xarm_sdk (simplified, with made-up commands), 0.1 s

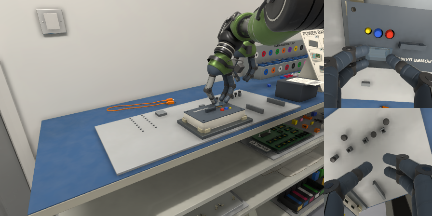R 475 -98 104, 0 0 -100, -39 -92 0, 16, tips 0 -17 145, 12 16 146, -12 16 146. L 384 111 79, 0 0 -100, 0 100 0, 25, tips 0 21 145, 12 -21 146, -12 -21 146. Base. Camera -104 566 308, 84 -41 -36, -46 -89 -7
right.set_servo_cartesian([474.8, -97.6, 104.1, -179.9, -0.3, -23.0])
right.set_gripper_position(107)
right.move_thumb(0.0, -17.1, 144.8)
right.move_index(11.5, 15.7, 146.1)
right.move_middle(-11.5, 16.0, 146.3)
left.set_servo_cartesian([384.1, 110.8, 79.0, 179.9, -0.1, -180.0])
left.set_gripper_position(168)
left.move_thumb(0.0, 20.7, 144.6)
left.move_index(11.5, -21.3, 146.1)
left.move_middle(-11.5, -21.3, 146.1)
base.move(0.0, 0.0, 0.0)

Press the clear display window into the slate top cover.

right.set_servo_cartesian([474.9, -97.6, 104.1, -179.9, -0.3, -23.0])
right.move_thumb(0.0, -16.6, 144.9)
right.move_index(11.5, 15.2, 146.1)
right.move_middle(-11.5, 15.3, 146.2)
left.set_servo_cartesian([385.4, 112.2, 75.0, 179.8, -0.1, -179.5])
left.set_gripper_position(69)
left.move_thumb(0.0, 14.5, 142.8)
left.move_index(11.5, -16.4, 144.9)
left.move_middle(-11.5, -16.5, 144.8)
base.move(0.1, 0.1, 0.0)
